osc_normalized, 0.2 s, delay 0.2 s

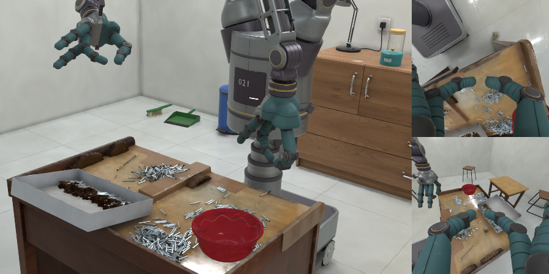R 691 -218 389, 43 82 -38, 89 -45 6, 21, tips 0 -27 232, 37 165 206, 0 23 234, -37 165 206. L 516 338 114, -3 -4 -100, 48 88 -5, 22, tips 0 27 208, 37 -164 206, 0 -23 210, -37 -164 206. Camera 1824 1072 757, -74 -57 -35, -62 78 3

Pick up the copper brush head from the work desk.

[0.000, -0.001, 0.000, 0.000, 0.000, 0.000, 0.78, 0.000, 0.000, 0.000, 0.000, 0.000, 0.000, 0.000, 0.000, 0.000, 0.000, 0.000, 0.000, 0.020, -0.014, -0.047, 0.000, 0.000, 0.000, 0.78, 0.000, 0.000, 0.000, 0.000, 0.000, 0.000, 0.000, 0.000, 0.000, 0.000, 0.000, 0.000]
